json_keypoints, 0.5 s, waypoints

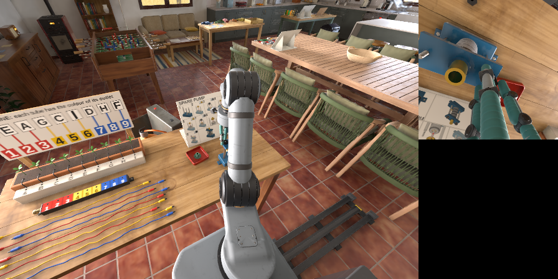R 540 -221 177, 0 -1 -100, -93 38 0, 33. Camera 14 133 806, 64 -31 -70, -44 -90 0
{"arm": {"points": [540.1, -220.2, 296.7, 564.4, -230.8, 176.7, 515.6, -211.0, 176.7]}}

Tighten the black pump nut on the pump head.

{"arm": {"points": [540.5, -220.4, 296.7, 559.2, -201.6, 176.7, 522.3, -239.3, 176.7]}}
